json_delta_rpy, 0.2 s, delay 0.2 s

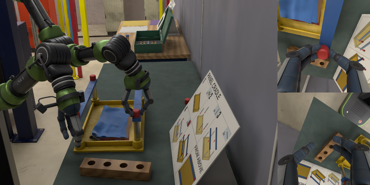R 420 -385 197, 1 0 -100, -59 81 0, 41, tips 0 -30 145, 12 29 147, -12 29 146. L 583 -151 158, -6 -6 -100, 99 13 -6, 16, tips 0 17 144, 12 -15 146, -12 -17 146. Base. Camera 671 -1145 668, -7 91 -40, 100 6 -4

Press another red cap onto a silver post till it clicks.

{"left": {"position": {"x": 0.9, "y": -0.4, "z": -1.4}, "grip": 0.01}}
